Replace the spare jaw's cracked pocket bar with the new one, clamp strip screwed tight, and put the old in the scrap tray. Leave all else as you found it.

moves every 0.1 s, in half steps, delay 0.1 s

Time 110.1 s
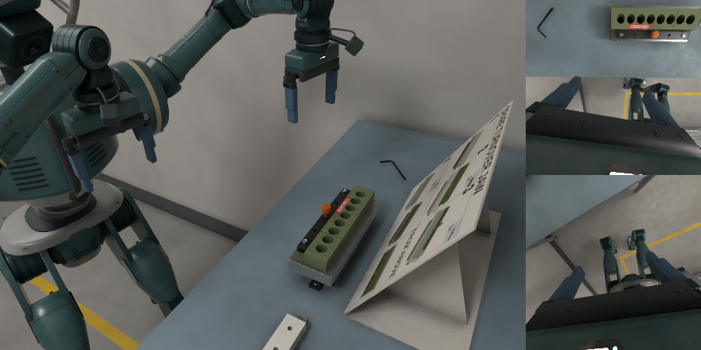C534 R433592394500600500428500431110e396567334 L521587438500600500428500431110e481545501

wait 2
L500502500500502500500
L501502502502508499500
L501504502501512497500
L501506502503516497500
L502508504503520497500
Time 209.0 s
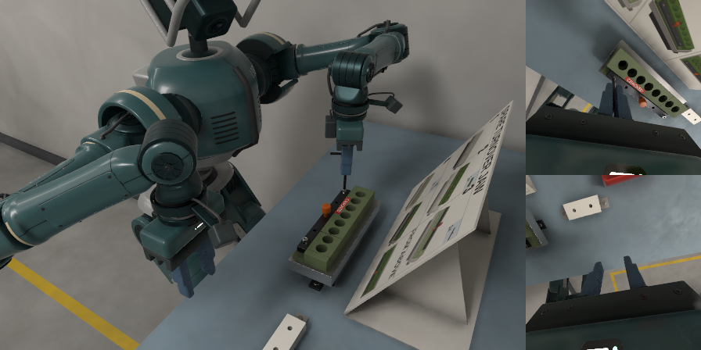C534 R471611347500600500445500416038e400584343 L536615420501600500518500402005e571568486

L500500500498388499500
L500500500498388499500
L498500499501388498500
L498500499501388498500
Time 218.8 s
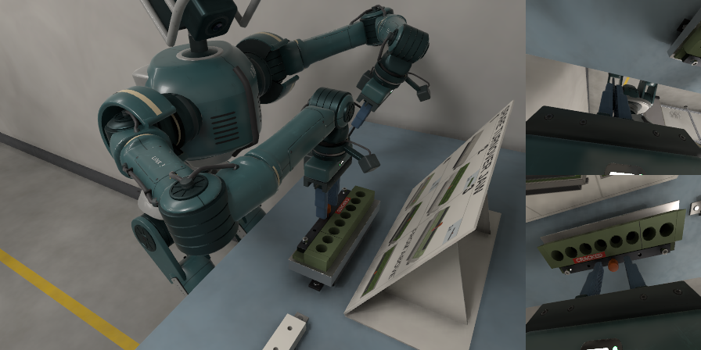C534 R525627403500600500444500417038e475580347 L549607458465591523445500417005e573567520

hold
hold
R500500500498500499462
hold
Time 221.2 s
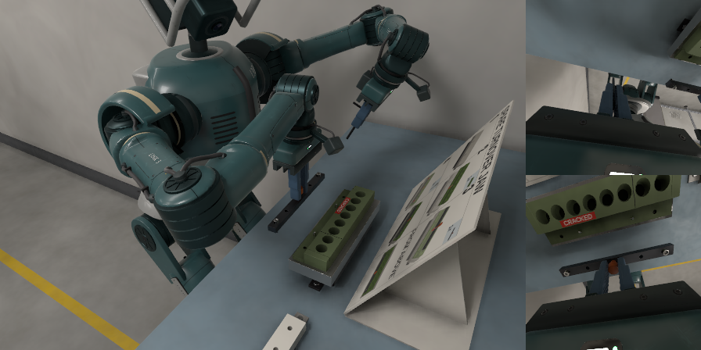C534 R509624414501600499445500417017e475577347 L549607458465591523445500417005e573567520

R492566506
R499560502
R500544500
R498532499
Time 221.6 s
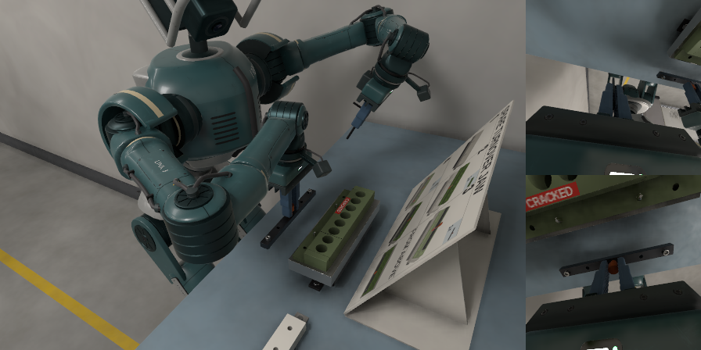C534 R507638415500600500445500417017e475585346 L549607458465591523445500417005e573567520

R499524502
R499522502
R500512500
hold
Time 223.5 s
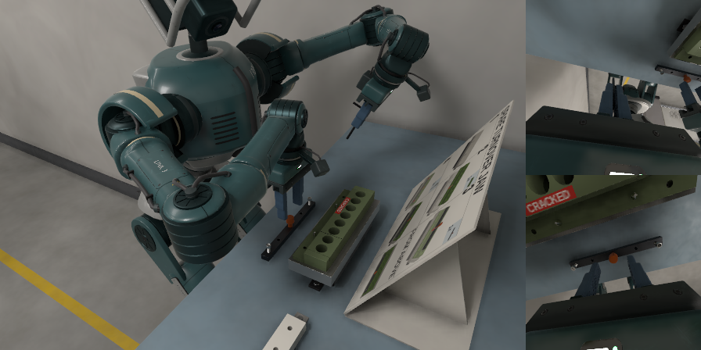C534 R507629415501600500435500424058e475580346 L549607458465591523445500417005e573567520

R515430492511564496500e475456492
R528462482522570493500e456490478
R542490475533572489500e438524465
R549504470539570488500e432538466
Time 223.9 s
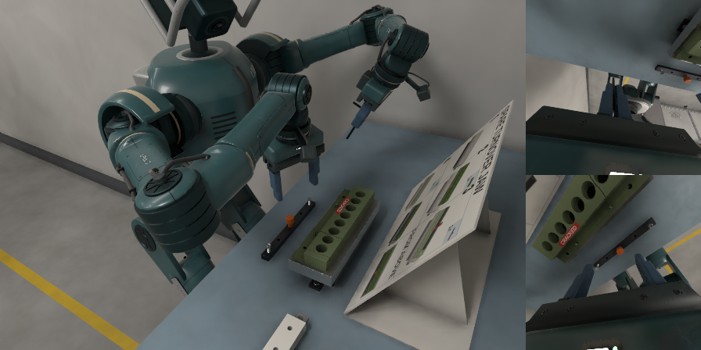C534 R513620412509599514407513467074e466577342 L549607458465591523445500416005e573567520

R551504470542568491500e432536471
R551504470545566496500
R550504469547564500500
R550504469549560505500
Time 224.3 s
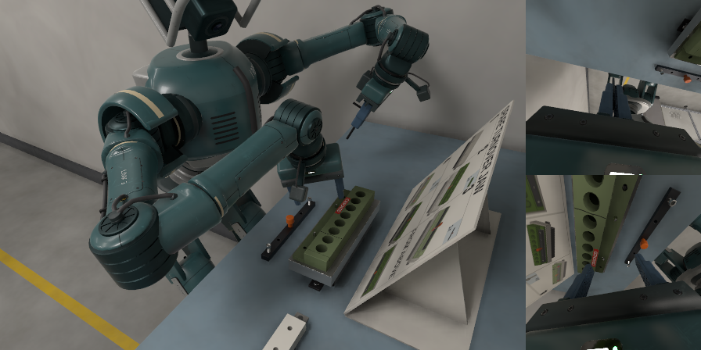C534 R524621405524589537404517522074e453585337 L549607458465591523445500416005e573567520

R546504471547552506500
R536502476539540507500
R524500484527528505500
R514500493514516502500
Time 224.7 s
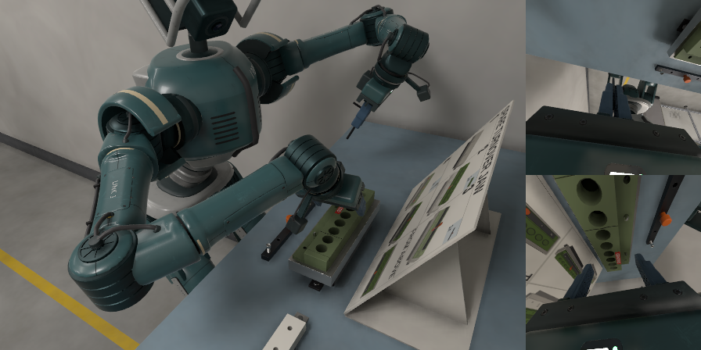C534 R532621400534578553415501553074e447591336 L549607458465591523445500416005e573567520

hold
R500500500500500500500
hold
R500502500
R500516500
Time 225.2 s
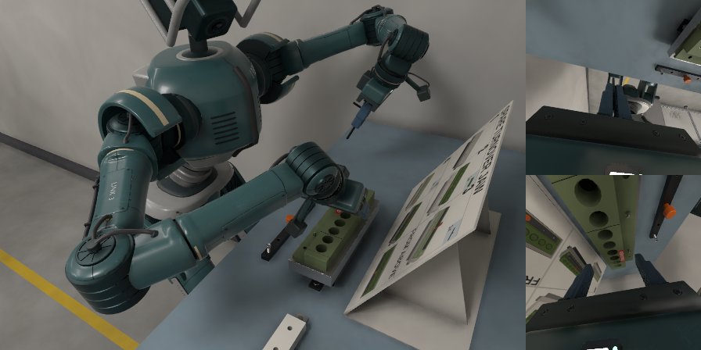C534 R533621399536577554417500555074e446592336 L549607458465591523445500417005e573567520

R497530500500498500500
R497532500
R500526500
R500524500
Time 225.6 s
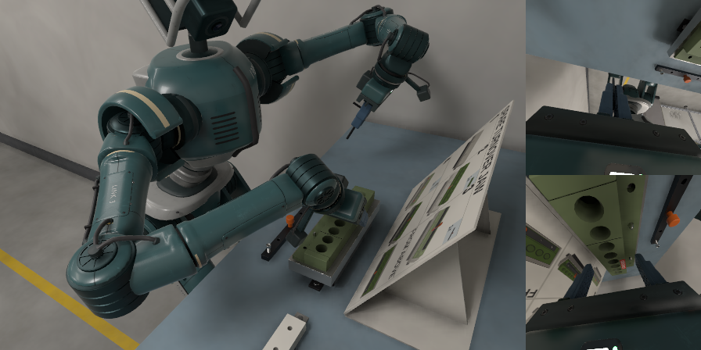C534 R533628399535577554416500555074e446594336 L549607458465591523445500417005e573567520

R500522500
hold
R500504500
hold
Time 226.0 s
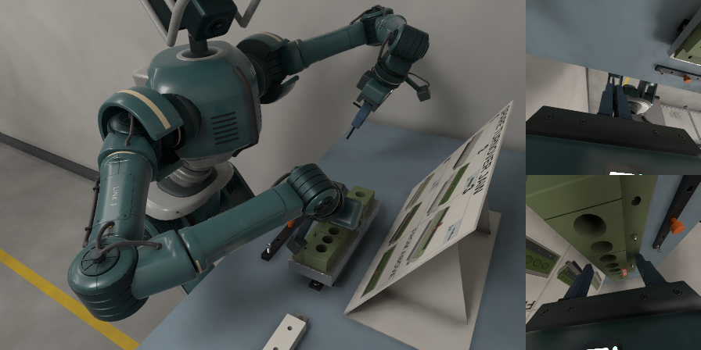C534 R533630399535577554416500555074e445596337 L549607458465591523445500417005e573567520

R500500500500500500460
R500500500500500500460
R500500500500500500460
R500500500500500500460
R500500500500500500460
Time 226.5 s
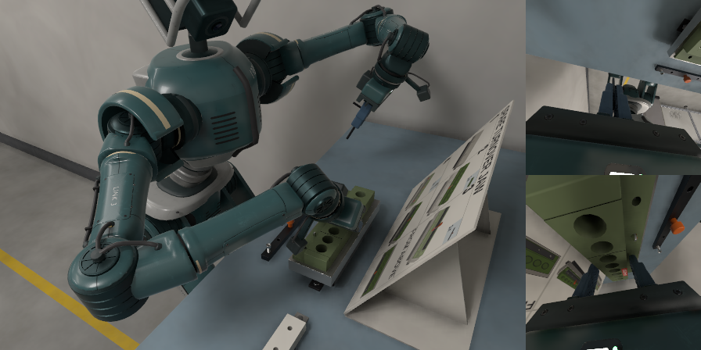C534 R533630399535576554416500555046e445596337 L549607458465591523445500417005e573567520

R500500500500500500460
R500500500500500500490
R500500500500500500490
R500500500500500500490
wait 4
R500484500
R500470500
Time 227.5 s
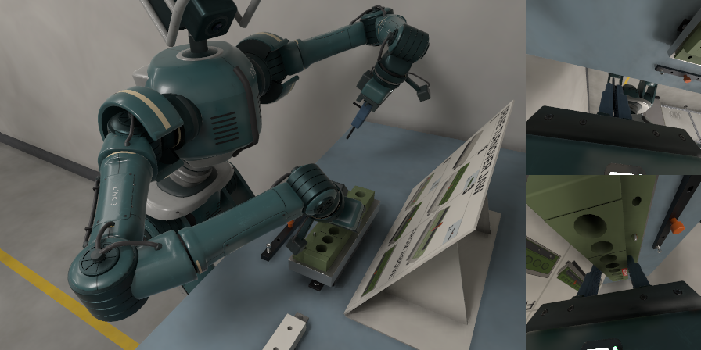C534 R533630399535577554416500555045e446595337 L549607458465591523445500417005e573567520

R500460500
R498458499
R495446493
R487440481e485470496
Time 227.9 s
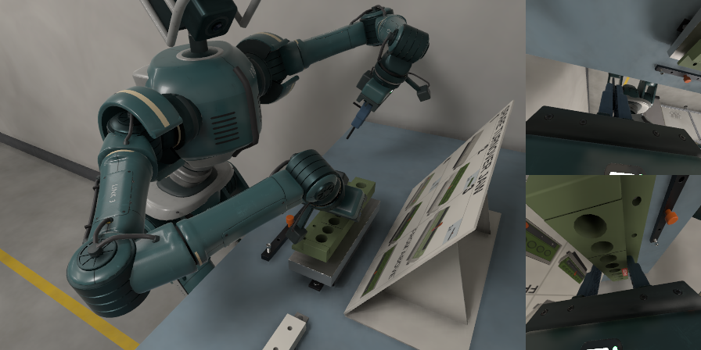C534 R532620399535577554416500555045e446592336 L549607458465591523445500417005e573567520

R467460446500504500500
R446482412500506500500
R433496396500506500500
R432498392500504500500
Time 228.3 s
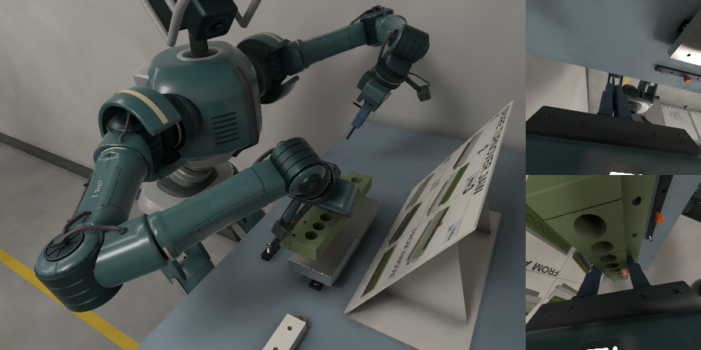C534 R524615385537577553418500557045e430589335 L549607458465591523445500416005e573567520

R432498392500504500500
R433498391500506500500
R431500389500506500500
R433500391500506500500
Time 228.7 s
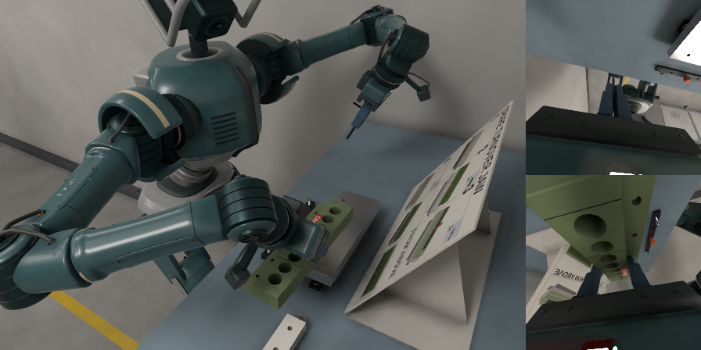C534 R509614361539577551420500560045e412588339 L549607458465591523445500416005e573567520

R433500391500506500500
R433500391500506500500
R433500391500506500500
R434500392500506500500
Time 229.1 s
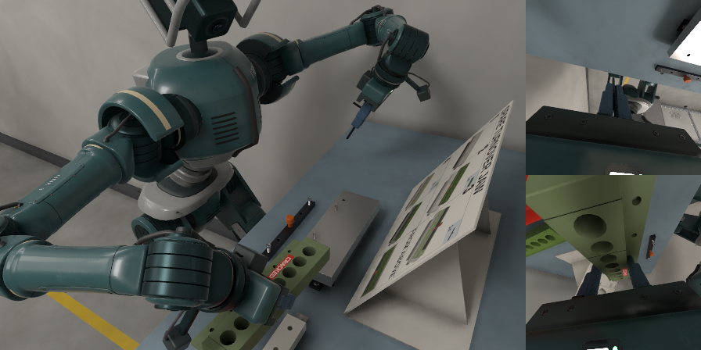C534 R495615337541576550423500564045e404587342 L549607458465591523445500416005e573567520

R449500399500506500500
R468502408499510502500e515498492
R498508419495534509500e514496493
R524512429491560516500e508498496
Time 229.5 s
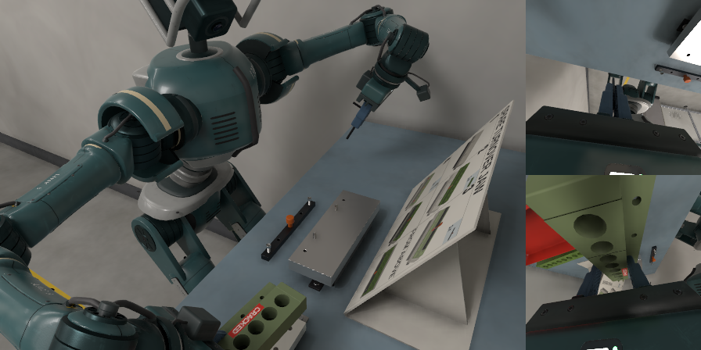C534 R486615314546578543432499574045e405586341 L549607458465591523445500417005e573567520

R552514439491574516500e507500495
R571512447492578512500e515500494
R580514452495582506500e521500491
R580512455496582499500
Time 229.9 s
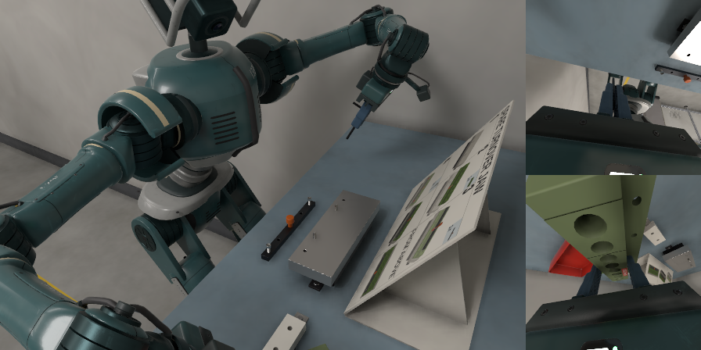C534 R497618303552584514476499597045e408586340 L549607458465591523445500417005e573567520

R581510454495582493500
R579510457495578488500
R572514461496572483500
R560518467497558482500
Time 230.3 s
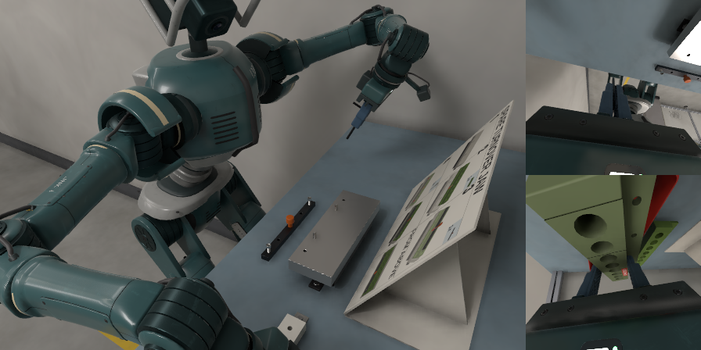C534 R515621293555580475541501591045e416588338 L549607458465591523445500417005e573567520

R537528481498534487500
R516534493
R504524501498502499500
hold
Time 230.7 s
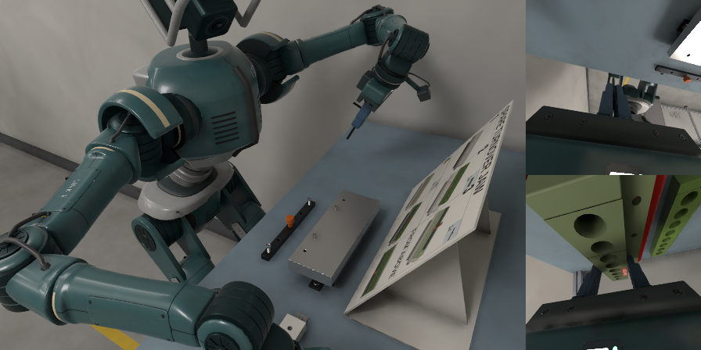C534 R520627290554577466554500584045e419590337 L549607458465591523445500417005e573567520

hold
hold
R502518504
R503540505
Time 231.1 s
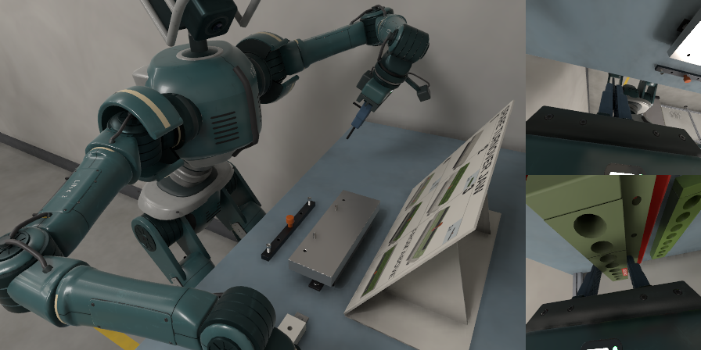C534 R520628290554577465554500584045e419590337 L549607458465591523445500417005e573567520

R502552504
R500548503
R499538502
R500526500
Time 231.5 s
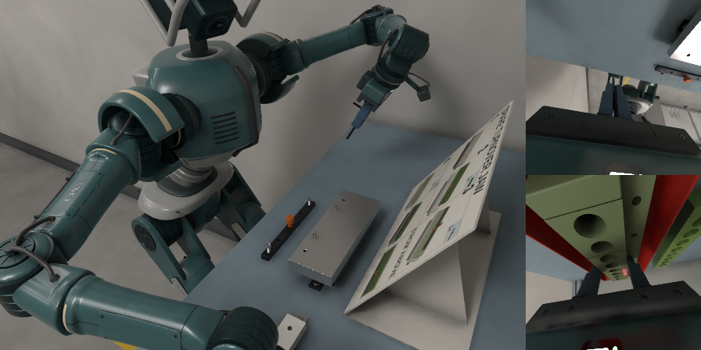C534 R520639291554577466554500584045e419593337 L549607458465591523445500417005e573567520

R500518500
R499516502
R499508502
R500500500
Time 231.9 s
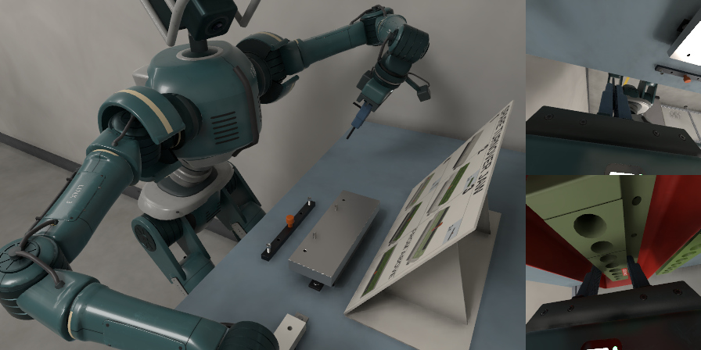C534 R520643291554576465554500584045e419594337 L549607458465591523445500417005e573567520

hold
hold
R500502500500500500517
hold
hold
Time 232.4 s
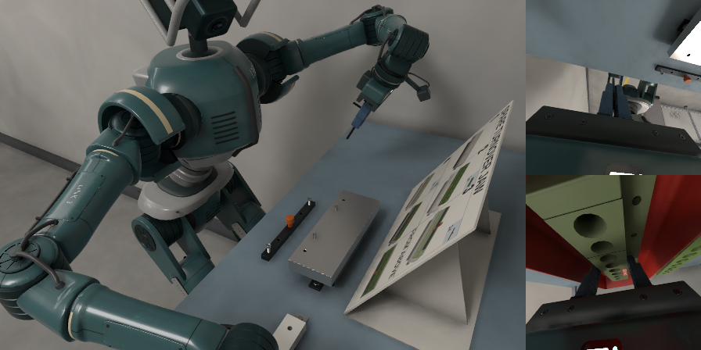C534 R520643291555576465554500584057e420594337 L549607458465591523445500417005e573567520

hold
hold
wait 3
R500474500
R502448501
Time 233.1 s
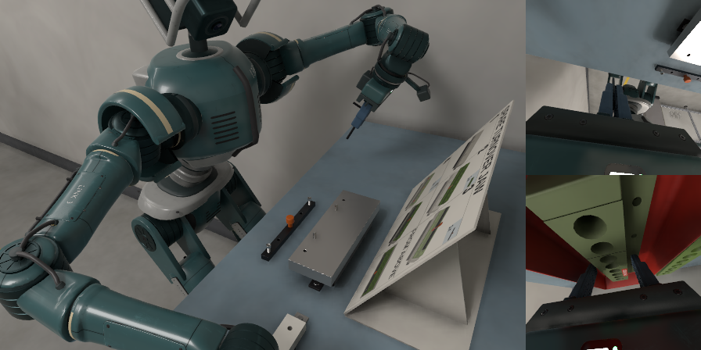C534 R520643291554577466554500584062e419593337 L549607458465591523445500417005e573567520

R505426504
R512420508502500501512e508476496
R537436524503498505500
R567462541505496510500
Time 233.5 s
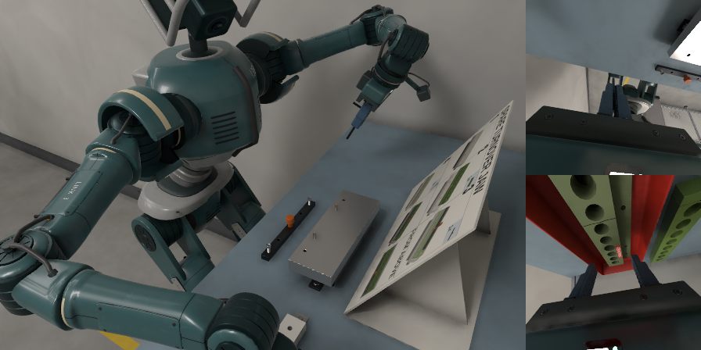C534 R522627292554577466554500584067e423589336 L549607458465591523445500417005e573567520

R590484555507496514500
R599492560508496515500
R593498558508494515500
R578508550508494512500
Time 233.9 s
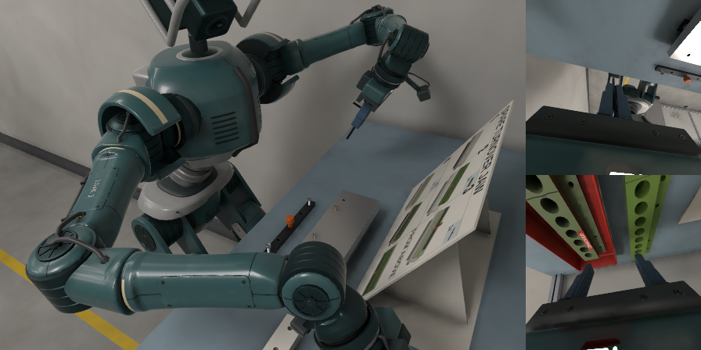C534 R544624306546585473550500587074e445588336 L549607458465591523445500417005e573567520

R551526533
R527542515502500501500
R507548504
R502544501
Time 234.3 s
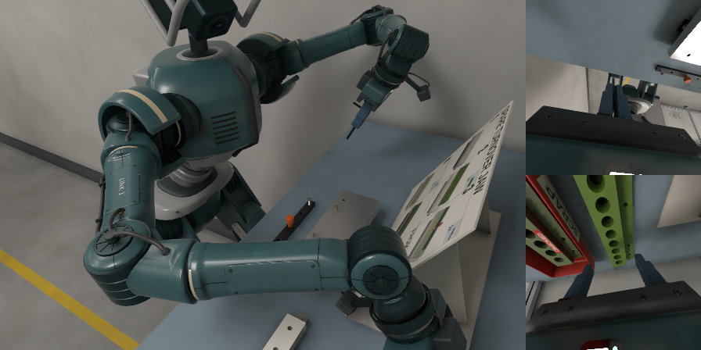C534 R551630311543587476549500587074e453591337 L549607458465591523445500417005e573567520

R500526500
hold
R500500500
hold
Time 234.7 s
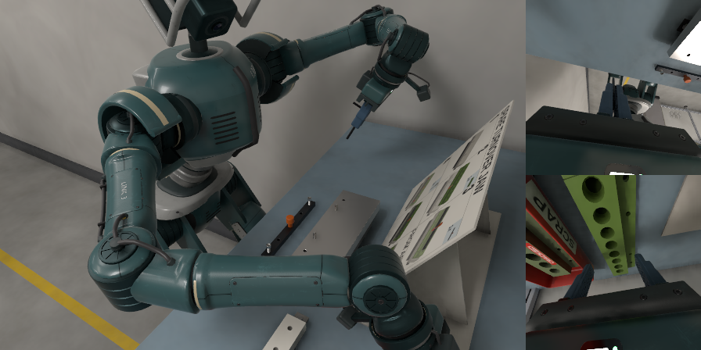C534 R551635311544587476549500587074e452592337 L549607458465591523445500417005e573567520

R500502500
R500516503
R502530504499500502500
R502534504
R502528501
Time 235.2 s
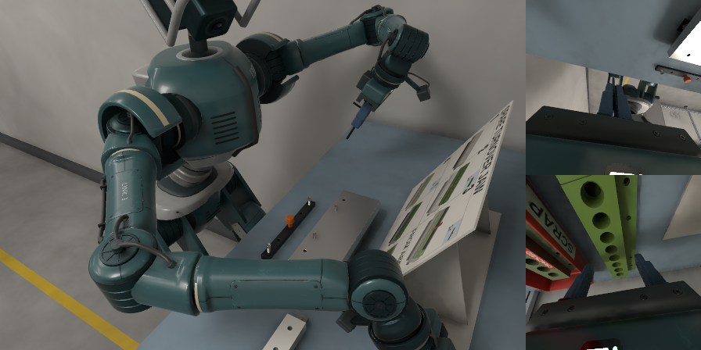C534 R551640311543587475549500587074e453594338 L549607458465591523445500417005e573567520

R500526500e500502500
R500524500
R500512500
hold
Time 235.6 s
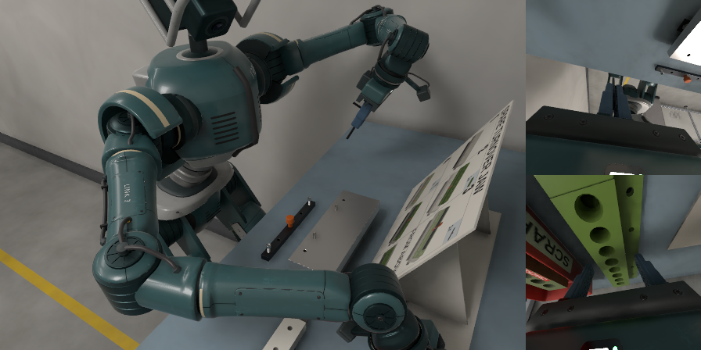C534 R551644311543587475549501587074e453595338 L549607458465591523445500417005e573567520

hold
R500500500500500500460
R500500500500500500460
R500500500500500500460
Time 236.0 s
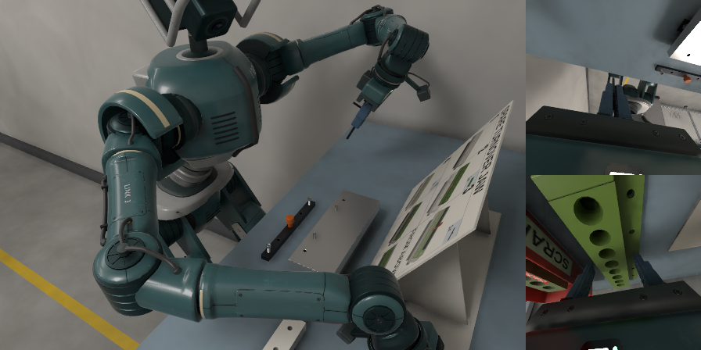C534 R551645312543587475549500587061e453595338 L549607458465591523445500417005e573567520

R500500500500500500460
R500500500500500500460
R500500500500500500460
R500500500500500500490
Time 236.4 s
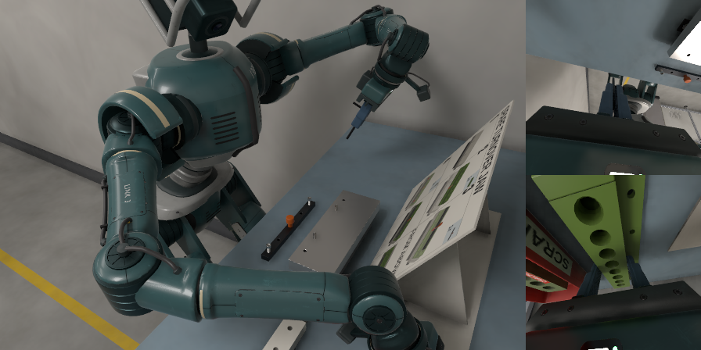C534 R551645312543587475549501587045e453595338 L549607458465591523445500417005e573567520

R500500500500500500490
R500500500500500500490
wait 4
R500474500
R499446502
R496424505
R485422511
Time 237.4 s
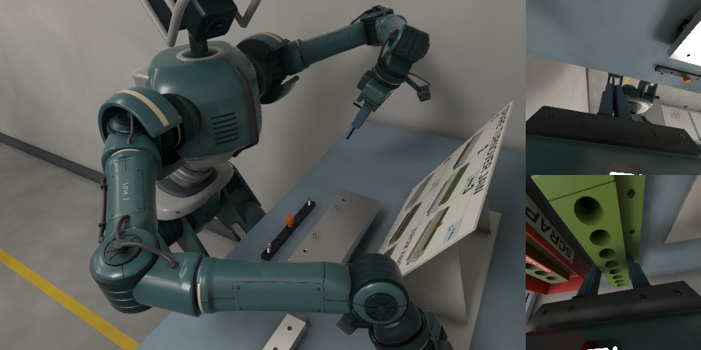C534 R551635312543587475549501587045e452592337 L549607458465591523445500417005e573567520

R467434527
R445452543
R429466555
R420476563
